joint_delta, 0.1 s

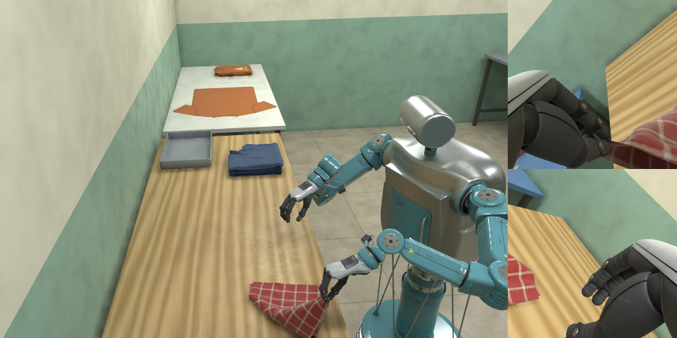R joints 61 15 -33 121 13 -105 36, 569 -107 200, 31 3 -95, 95 8 31, 34, tips 15 22 125, 21 71 126, 4 71 126. L joints 87 52 -66 106 45 -64 49, 645 237 182, 31 -3 -95, -94 11 -31, 0, tips 14 -40 124, 22 -53 126, 4 -52 126. Torso joints 218. Base. Camera 1153 943 1018, -34 -82 -46, -92 40 -2

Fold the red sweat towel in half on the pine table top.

R500500500500500500500501t500500500i501500500m500500500 L500494500506488485517500t503487495i497512495m500505497 B497514490
